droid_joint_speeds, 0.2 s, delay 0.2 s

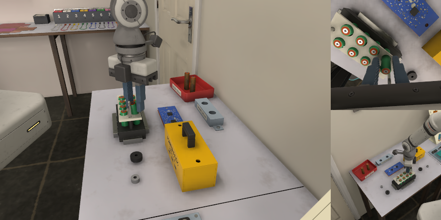R joints -28 21 127 0 33 -42, 419 190 904, -1 -1 -100, 94 -35 -1, 24. Torso joints 493. Base. Camera 605 -312 1182, -18 86 -49, 98 20 -1

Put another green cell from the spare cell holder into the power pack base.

[0.11, -0.12, 0.10, 0.35, -0.10, -0.41, 0.78, 0.000, 0.000, 0.000, 0.00]
